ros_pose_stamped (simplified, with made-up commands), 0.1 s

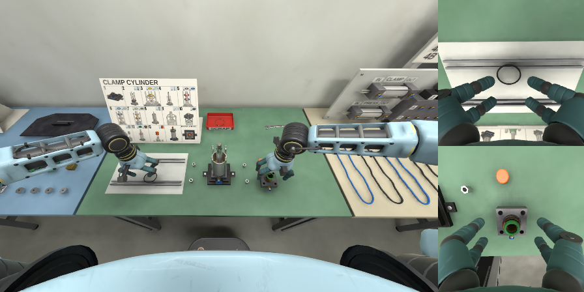R 382 -206 78, 0 0 -100, -2 -100 0, 83, tips 19 -50 131, 19 50 131, -19 50 131, -19 -50 131. L 395 303 63, 0 0 -100, 2 100 0, 44, tips 19 30 114, 19 -30 114, -19 -30 115, -19 30 114. Base. Head 0 54. Camera 126 1 619, 58 0 -81, 0 -100 0
right_pose: {position: {x: 0.3817, y: -0.2055, z: 0.0775}, orientation: {x: 1.000, y: -0.010, z: 0.000, w: 0.000}}
right_gripper: {position: 0.0832}
right_thumb: {thumb_x: 0.0189, thumb_y: -0.0499, thumb_z: 0.1309}
right_index: {index_x: 0.0186, index_y: 0.0495, index_z: 0.1311}
right_middle: {middle_x: -0.0186, middle_y: 0.0496, middle_z: 0.1310}
right_ring: {ring_x: -0.0186, ring_y: -0.0495, ring_z: 0.1311}
left_pose: {position: {x: 0.3948, y: 0.3031, z: 0.0628}, orientation: {x: 0.012, y: 1.000, z: 0.001, w: 0.000}}
left_gripper: {position: 0.0444}
left_thumb: {thumb_x: 0.0185, thumb_y: 0.0303, thumb_z: 0.1144}
left_index: {index_x: 0.0186, index_y: -0.0302, index_z: 0.1141}
left_middle: {middle_x: -0.0186, middle_y: -0.0303, middle_z: 0.1145}
left_ring: {ring_x: -0.0186, ring_y: 0.0303, ring_z: 0.1142}
base: {forward: 0.0000, left: 0.0000, turn_left: 0.000}
head: {pan: 0.000, tilt: 0.948}

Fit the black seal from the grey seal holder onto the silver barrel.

right_pose: {position: {x: 0.3817, y: -0.2056, z: 0.0776}, orientation: {x: 1.000, y: -0.010, z: 0.001, w: 0.000}}
right_gripper: {position: 0.0837}
right_thumb: {thumb_x: 0.0189, thumb_y: -0.0501, thumb_z: 0.1309}
right_index: {index_x: 0.0186, index_y: 0.0499, index_z: 0.1311}
right_middle: {middle_x: -0.0186, middle_y: 0.0499, middle_z: 0.1310}
right_ring: {ring_x: -0.0186, ring_y: -0.0499, ring_z: 0.1311}
left_pose: {position: {x: 0.3956, y: 0.3015, z: 0.0444}, orientation: {x: 0.012, y: 0.999, z: 0.000, w: -0.052}}
left_gripper: {position: 0.0443}
left_thumb: {thumb_x: 0.0181, thumb_y: 0.0312, thumb_z: 0.1150}
left_index: {index_x: 0.0186, index_y: -0.0305, index_z: 0.1140}
left_middle: {middle_x: -0.0186, middle_y: -0.0303, middle_z: 0.1144}
left_ring: {ring_x: -0.0186, ring_y: 0.0305, ring_z: 0.1141}
base: {forward: 0.0001, left: 0.0000, turn_left: 0.000}
